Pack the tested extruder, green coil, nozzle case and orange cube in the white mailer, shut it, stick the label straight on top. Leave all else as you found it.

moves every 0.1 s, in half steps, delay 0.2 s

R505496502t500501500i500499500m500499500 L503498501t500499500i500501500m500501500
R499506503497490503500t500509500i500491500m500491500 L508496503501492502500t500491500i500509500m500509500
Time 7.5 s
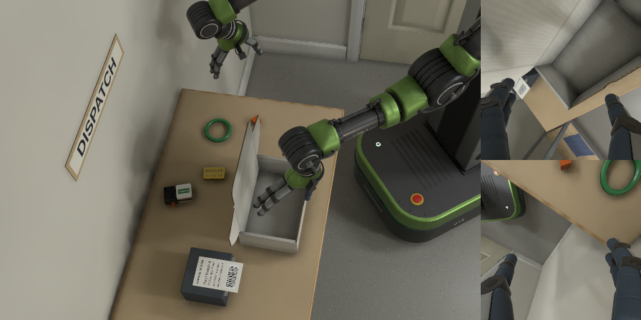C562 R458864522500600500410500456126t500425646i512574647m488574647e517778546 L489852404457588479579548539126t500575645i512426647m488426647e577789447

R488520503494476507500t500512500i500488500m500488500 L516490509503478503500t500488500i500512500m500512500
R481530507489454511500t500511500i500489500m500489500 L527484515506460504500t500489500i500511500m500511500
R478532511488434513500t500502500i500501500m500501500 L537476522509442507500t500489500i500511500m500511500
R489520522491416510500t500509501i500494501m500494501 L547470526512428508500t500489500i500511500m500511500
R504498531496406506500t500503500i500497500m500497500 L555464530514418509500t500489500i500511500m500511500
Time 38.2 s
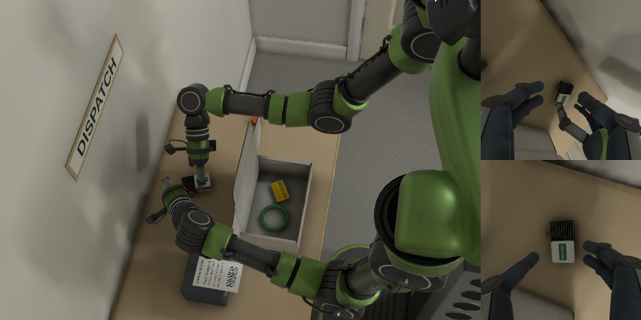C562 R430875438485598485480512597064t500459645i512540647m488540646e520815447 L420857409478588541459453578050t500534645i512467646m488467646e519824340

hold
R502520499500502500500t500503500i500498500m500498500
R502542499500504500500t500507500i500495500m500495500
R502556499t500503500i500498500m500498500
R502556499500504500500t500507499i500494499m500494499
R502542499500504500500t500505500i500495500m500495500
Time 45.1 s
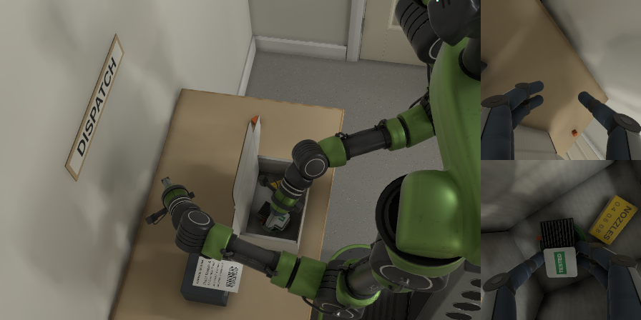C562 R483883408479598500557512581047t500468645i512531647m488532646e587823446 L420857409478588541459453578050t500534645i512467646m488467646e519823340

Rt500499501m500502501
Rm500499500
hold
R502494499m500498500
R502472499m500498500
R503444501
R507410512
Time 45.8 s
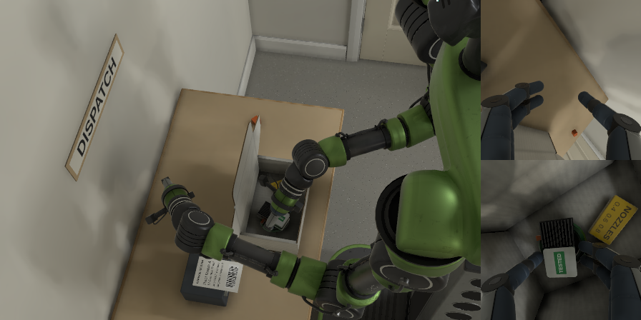C562 R483883408479598500557512581052t500465646i512533646m488535646e588823446 L420857409478588541459453578050t500534645i512467646m488467646e519823340

R514388531504502500500t500505500i500496500m500496500
R533396567507506497500t500503499i500498500m500498500
R548416606512510491500t500509498i500493499m500493499
R554444636514514481500t500502500i500499500m500498500
R550462652517514472500t500508498i500494499m500493499
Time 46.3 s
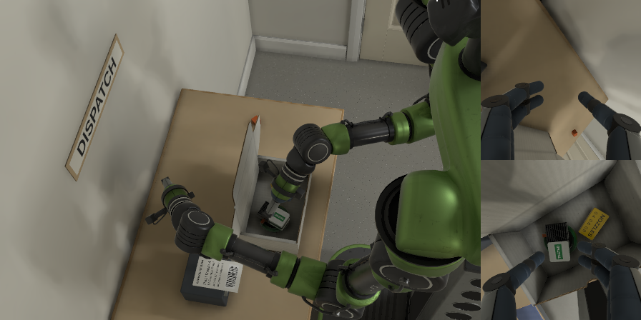C562 R486865414480598503559510580046t500469645i512531646m488532647e593822444 L420857409478588542459453578050t500534645i512467646m488467646e519823340

R536474660518514463500t500498501i500500501m500500501
R521482666516512459500
R511488670510510461500
R509496673505510470500m500501500
R503510671502510488500
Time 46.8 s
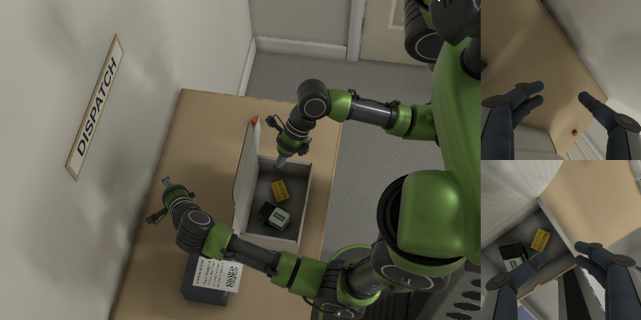C562 R494858445501599513566489575040t500471645i512529647m488529647e584824434 L420857409478588542459453578050t500534645i512467646m488467646e519823340

R490526663500512506500
R453538641502516521500
R415546616503522529500
R384552583502526532500
R374558552501526530500
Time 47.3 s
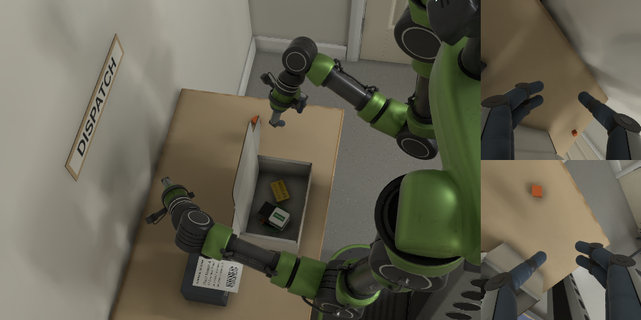C562 R491862477504599513572488569042t500470645i512529647m488529647e569826435 L420857409478588541459453578050t500534645i512467646m488467646e519823340

R399564527502520521500
R433568511501512514500
R467552504
hold
hold
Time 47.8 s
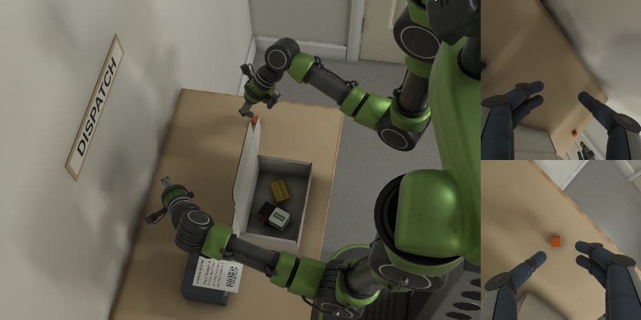C562 R471874486491599514582499558042t500470645i512529647m488529647e562826441 L420857409478588541459453578050t500534645i512467646m488467646e519823340

R499502498
hold
hold
hold
R502520499t500501500i500499500m500499500
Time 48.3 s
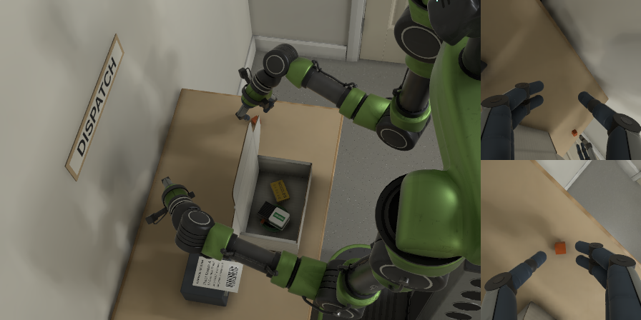C562 R470877487490598514582500557042t500470645i512529647m488529647e562826441 L420857409478588541459453578050t500534645i512467646m488467646e519823340

R502542499t500504499i500496499m500496499
R502556499500498500500t500501500i500499500m500499500
R502556499t500504499i500496499m500497499
R502542499t500502500i500497500m500497500
R502528499t500504500i500495500m500496500
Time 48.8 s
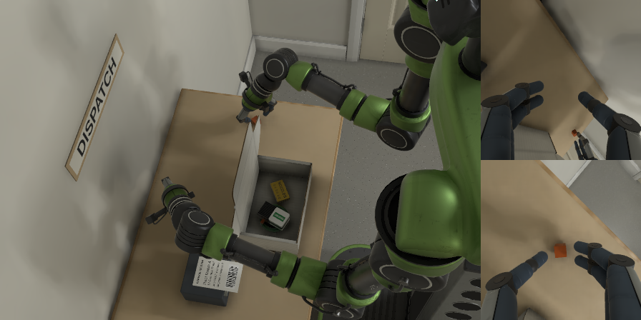C562 R470883486490599514582500558038t500472645i512527647m488527646e561826441 L420857409478588541459453578050t500534645i512467646m488467646e519823340

Rt500504500i500496500m500496500
Ri500495500m500496500
Rt500504500i500495500
Ri500495500m500496500
Rt500504500i500495500
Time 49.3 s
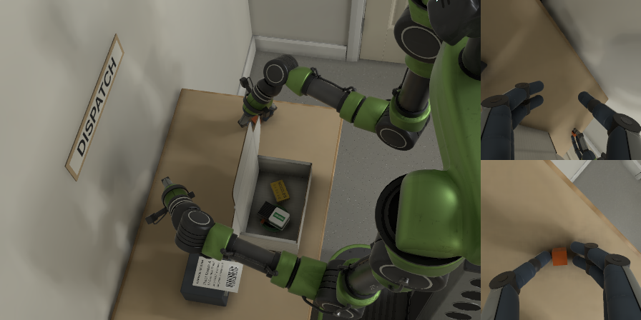C562 R470887487490598514581500558028t500477645i512521646m488524646e561826441 L420857409478588541459453578050t500534645i512467646m488467646e519823340

Rt500504500i500495500m500496500
Ri500495500
Rt500501501i500500501m500501501
Rt500502499i500497499m500499500
R501498497t500506497i500494497m500496499
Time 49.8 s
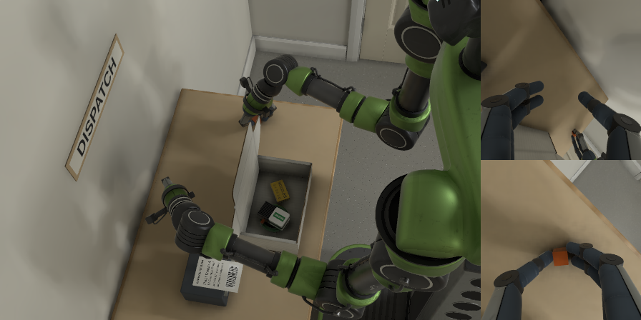C562 R470887487490598514581500558020t500482645i512516647m488521646e561826441 L420857409478588541459453578050t500534645i512467646m488467646e519823340

R503476497t500510496i500491496m500493498
R503444497500502500500t500508497i500492497
R512404493502508499500t500508498i500491497m500495499
R525376486505516496500i500490497
R542358475509526494500
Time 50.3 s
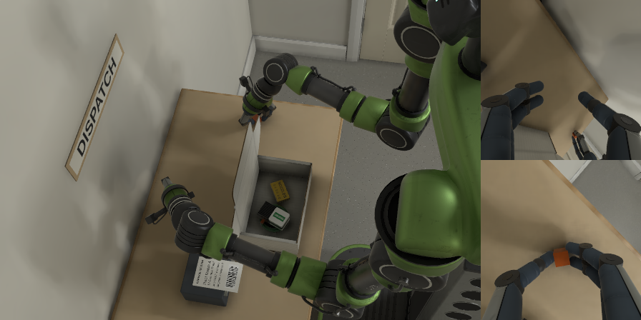C562 R470881486490598514582500557016t500484644i512515646m488518645e562826440 L420857409478588541459453578050t500534645i512467646m488467646e519823340

R559352464510534494500t500508497
R574354453509536494500
R583362443507534495500
R582384420504526494500
R576410394502518495500
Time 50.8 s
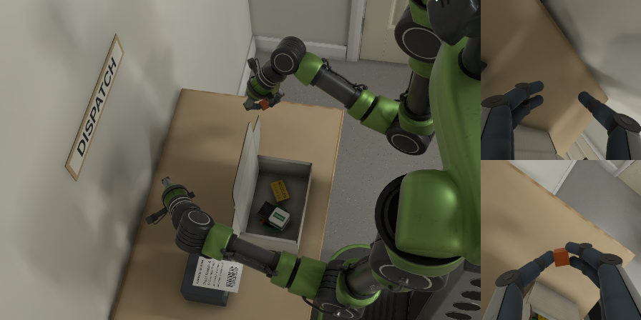C562 R479855480496598521591494541016t500484644i512515647m488518645e570826435 L420857409478588541459453578050t500534645i512467646m488467646e519823340

R561450366499508498500
R543488347496500501500
R523528342495492504500
R510556346494486507500
R493588363493486509500
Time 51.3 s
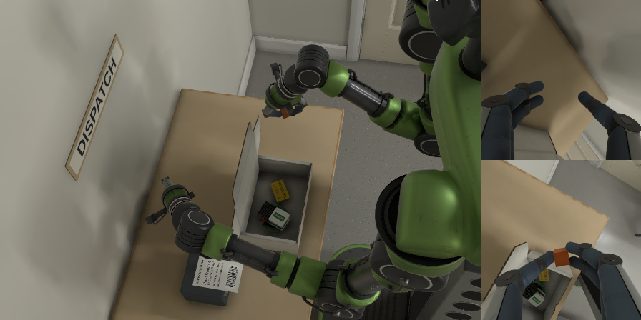C562 R492842453499598522594493533016t500484644i512515647m488518645e587824436 L420857409478588542459453578050t500534645i512467646m488467646e519823340

R479610381493488509500
R466632410491492506500
R462642436
R469636461494498502500
R481622480
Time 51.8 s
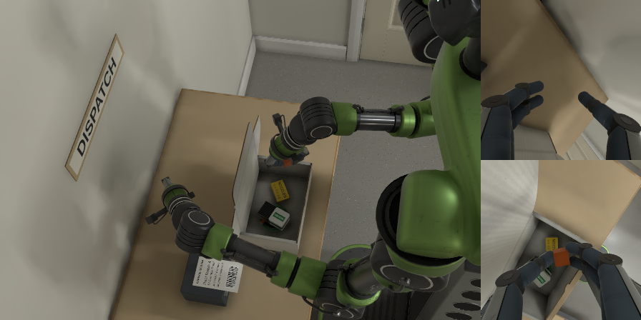C562 R488861432494598518592499540016t500484644i512515647m488518645e591822444 L420857409478588541459453578050t500534645i512467646m488467646e519823340

R493596492
R499572498
R500544500498500501500
hold
hold
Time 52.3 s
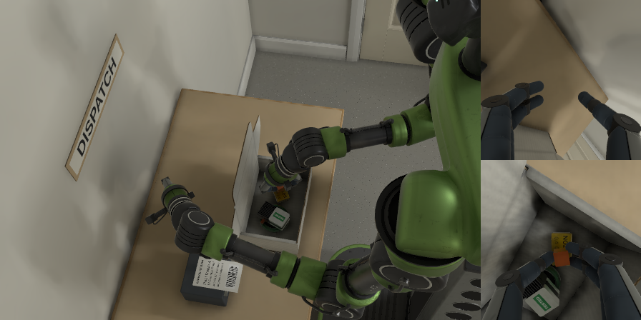C562 R485883429493598516592500540016t500484644i512515647m488518645e589823445 L420857409478588541459453578050t500534645i512467646m488467646e519823340

R502502499
hold
hold
Rt500504499i500495498m500498499 L515478490501502502500t500506500i500493500m500493500
Rt500501500i500499500m500500501 L530456477503504503500
Rt500498500i500502500m500502500 L549428461507506506500
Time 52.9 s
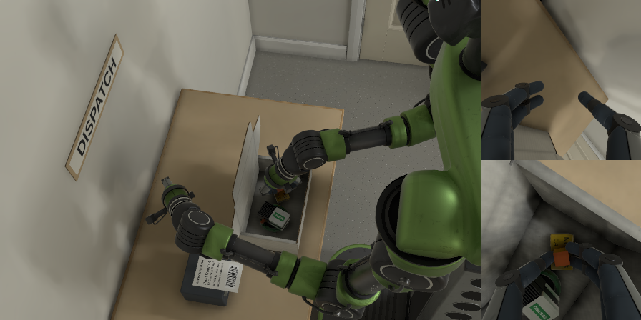C562 R485884429493599516592500540016t500484645i512515647m488518645e589823444 L421855409478588542459453578055t500537645i512464646m488464646e519824340

R504496499t500497500i500503500m500503500 L563408447509506507500
R504474499t500496500i500504500m500505500 L577394439513506510500
R502444499 L586386436517506510500t500501500
R507406502499500498500t500497500i500505500m500502501 L596384438517506510500
R516378507495498493500t500495501i500506500m500502501 L606386441520506512500
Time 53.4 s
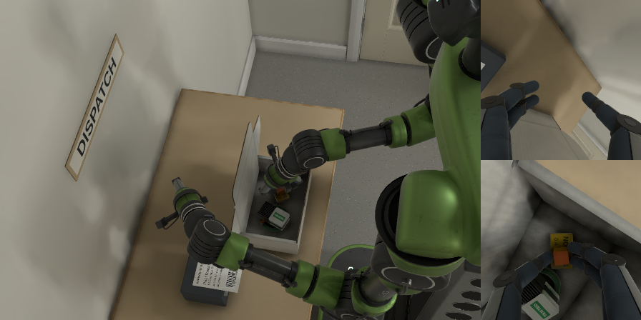C562 R485880428493599516592500540024t500480645i512519647m488522646e590823444 L432838399475584548465446576062t500540645i512461646m488461646e531826334

R536360514485494484500t500487501i500513500m500510501 L616394450520504512500
R555354524476488477500 L627406462519504510500
R563352535464482475500 L640432483516504507500
R559354550458480480500 L645468503509504501500
R531364574452488493500 L635522520500502494500
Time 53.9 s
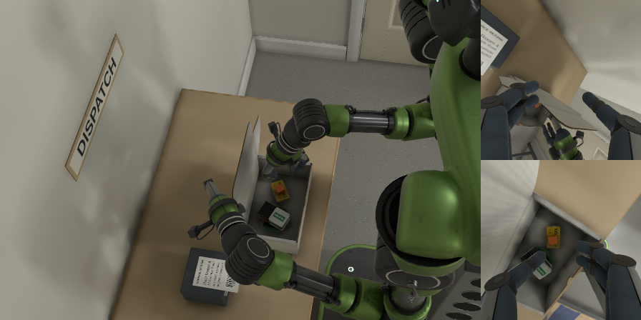C562 R492854431503600504589496545047t500467646i512532647m488531647e589823440 L455818390470575559471434569063t500540645i512461646m488461646e553826329

R500380597450498505500 L615568530492500486500
R463404618448510514500 L590608531484498483500
R436428631446516521500 L568632531480496482500
R406450628442516527500 L552642527477492485500
R385466612437514531500 L539642523477492490500
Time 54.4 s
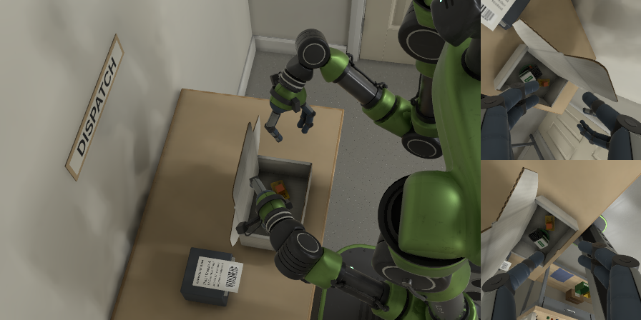C562 R491831449499595469589515544050t500466646i512533647m488532647e569826436 L478831395476580555466440572063t500541645i512461646m488461646e572820316

R365482584432512534500 L531624518478492494500
R351492557428510535500 L521602515483494496500
R342502535428510531500 L512566508
R337508522431510527500 L506534504496498500500
R339512512437512521500 L504512500498498501500
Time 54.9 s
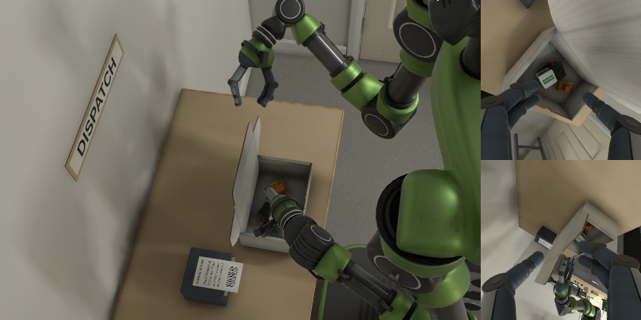C562 R460827466476563427583553518050t500466646i512533647m488532647e551825452 L484856399479588542459453578063t500541645i512461646m488461646e570819308

R346516507445512518500
R367514506458510513500
R393510502470508510500
R429506500483506505500
hold
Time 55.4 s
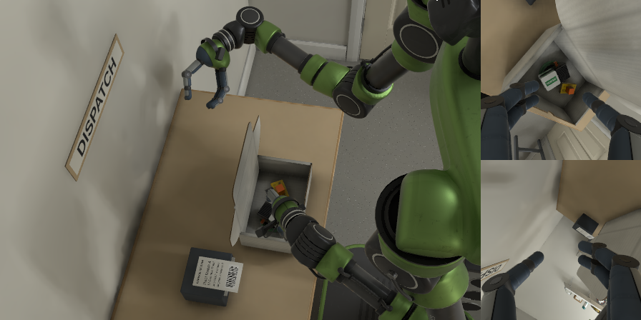C562 R432828468466533412577563494050t500466646i512533647m488532647e534819462 L484857399478588541459453578063t500541645i512461646m488461646e570818307

hold
hold
hold
hold
hold
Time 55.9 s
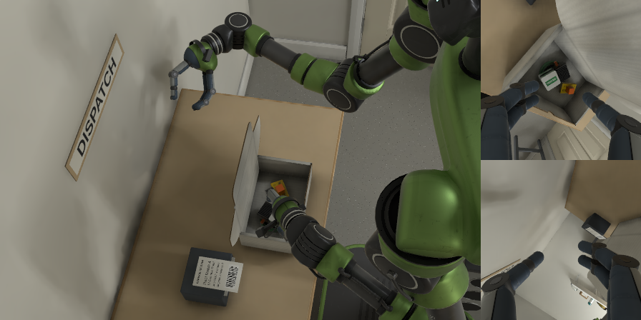C562 R429828468465531412577564491050t500466646i512533647m488532647e531817464 L484857399478588541459453578063t500541645i512461646m488461646e570818307

hold
B494498500
B481494500
B467489499
B456485499
B448483499
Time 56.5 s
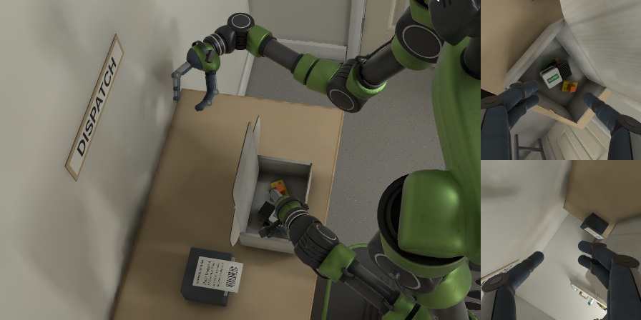C562 R435829468465531412577563491050t500466646i512533647m488532647e540817464 L490857399479588542458453578063t500541645i512461646m488461646e578818307

B443482499
B444482499
B449483499
B457486499
B468490499
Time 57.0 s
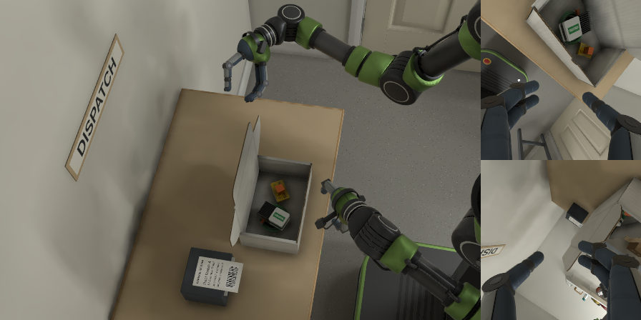C562 R469828472464531412576564491050t500466646i512533647m488532647e570817468 L523856403478588542459453578063t500541645i512461646m488461646e608818311

B482494500
hold
hold
R490504497
hold
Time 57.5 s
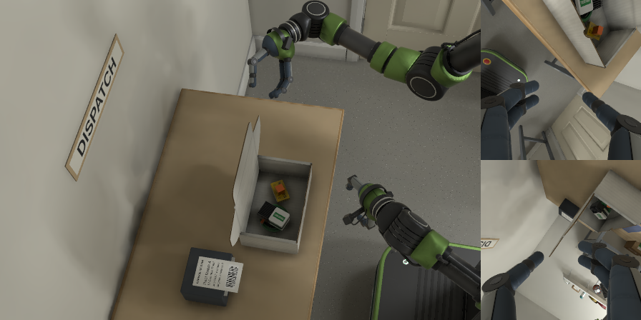C562 R478828473464531412577564491050t500466646i512533647m488532647e579817469 L532857404478588542459453578063t500541645i512461646m488461646e617818312

hold
hold
hold
hold
hold
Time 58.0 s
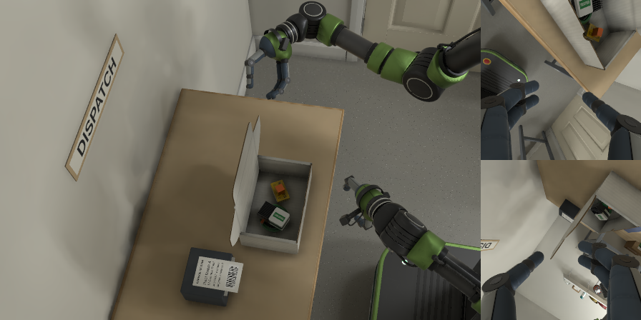C562 R478828473464531412577564491050t500466646i512533647m488532647e580817469 L532857404478588542459453578063t500541645i512461646m488461646e617818312

hold
hold
hold
hold
R498498473 L478508509
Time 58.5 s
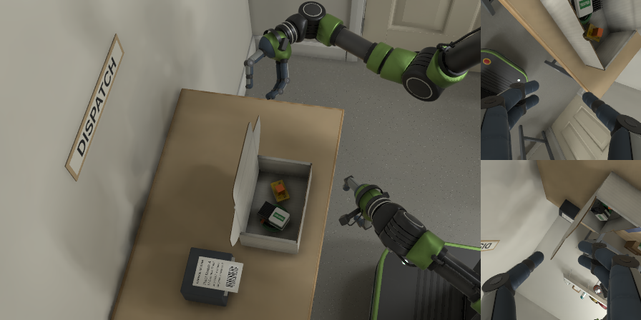C562 R477829473464531412577563491050t500466646i512533647m488532647e579817469 L532857404478588542459453578063t500541645i512461646m488461646e617818312

R490498444 L450520520
R484498405501498502500 L415534536
R478498380499498503500 L393544545
R477500365496496506500 L385550548
R477500361490496508500 L393556545
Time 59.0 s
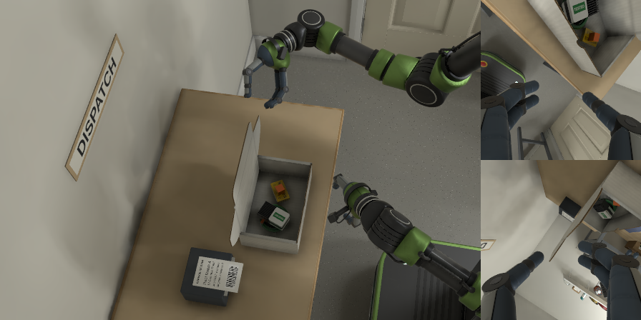C562 R475828461464531412576564492050t500466646i512533647m488532647e581819463 L521862409478588542459453578063t500541645i512461646m488461646e609823321

R478502364485494512500 L420566532
R478502373483494517500 L450574520
R486504405491492525500 L481568507
R495504439501492534500 L501552502
R502504471510492541500 L506530500
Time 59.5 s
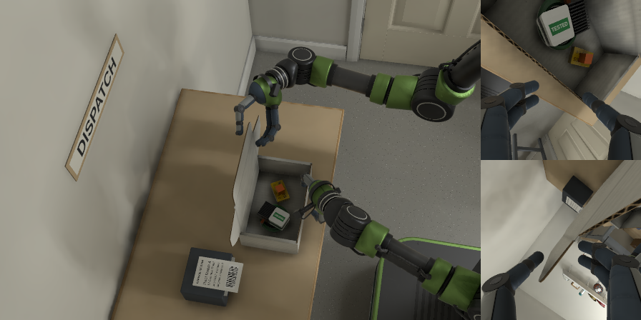C562 R469829434466520408569572490050t500466646i512533647m488532647e582821455 L505876416479588542459453578063t500541645i512461646m488461646e596826331

R506504489516492545500
R508504499518492546500
R507504502520492546500 L504502499
R508504503520492544500
R509502501520492544500 Lt500499500
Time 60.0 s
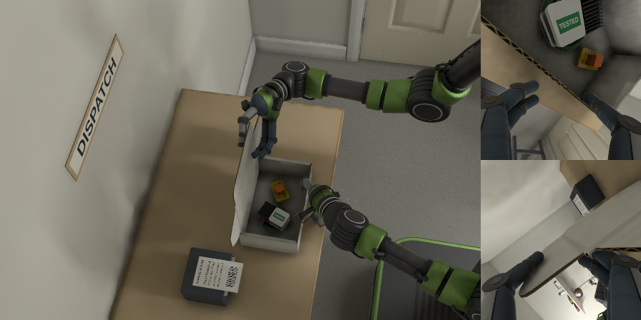C562 R470830432465520408544590503050t500466646i512533647m488532647e578819456 L505879416478588542459453578064t500541645i512461646m488461646e596826331

R511502500519492542500
R513504499517494543500
R513506501517496543500i500499499 Lt500498500
R513506501517498543500
R513506501520500544500t500501499
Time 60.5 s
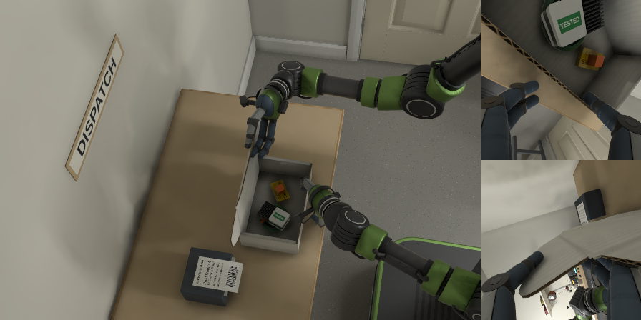C562 R472831432463520409519597514051t500465646i512533647m488532647e575818457 L506879416478588542459453578064t500541645i512461646m488461646e596826331

R513508501521500543500
R515510500522502545500
R515512500522504545500t500502500
R517512500525504546500 Lt500497500
R517514500525506546500i500502500
